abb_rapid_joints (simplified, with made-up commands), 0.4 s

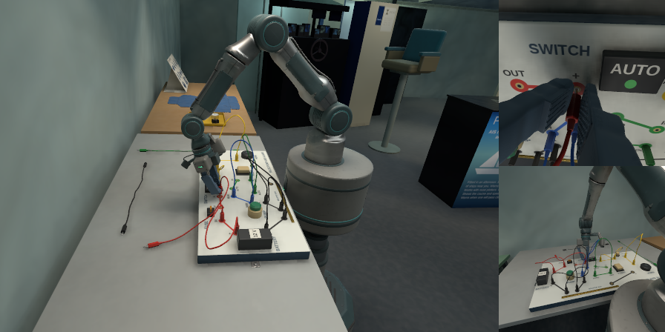R joints -33 40 106 11 53 -159, 389 281 56, -36 -5 -93, 9 -100 2, 11. Torso joints 192. Base. Camera 105 1207 629, 17 -88 -44, -97 -22 7
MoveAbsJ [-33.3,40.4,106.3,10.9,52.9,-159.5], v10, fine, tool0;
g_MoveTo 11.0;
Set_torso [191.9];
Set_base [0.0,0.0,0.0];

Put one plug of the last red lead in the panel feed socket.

MoveAbsJ [-33.3,41.1,106.2,11.0,52.3,-159.6], v10, fine, tool0;
g_MoveTo 8.0;
Set_base [-0.1,0.1,0.0];
